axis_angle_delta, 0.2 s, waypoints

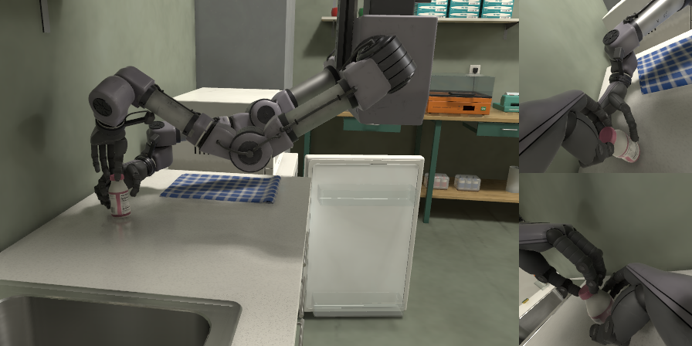R 660 185 969, -26 90 -34, 96 28 0, 51, tips 15 14 124, 23 80 126, 5 80 125, -14 78 122, -34 76 109. L 656 190 1022, 0 0 -100, -45 89 0, 25, tips 10 -29 123, 22 -68 125, 5 -70 126, -12 -62 122, -31 -62 109. Base. Camera 259 1233 1333, 5 -96 -28, -100 -5 2

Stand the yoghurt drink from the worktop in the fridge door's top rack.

right position: 0.7 -3.3 1.6; rotation: -0.16 0.12 0.98 0.4; gripper: 6.4; thumb: 0.0 -0.6 0.0; index: 0.1 0.6 0.0; middle: 0.0 0.6 0.0; ring: -0.1 0.8 0.0; little: -0.2 1.1 0.0
left position: -0.2 0.2 1.9; rotation: -0.96 -0.21 -0.19 0.1; gripper: 1.0; thumb: 1.0 -3.4 -1.4; index: -0.2 2.0 -0.7; middle: 0.0 1.7 -0.7; ring: 0.0 0.0 0.0; little: 0.0 0.0 0.0
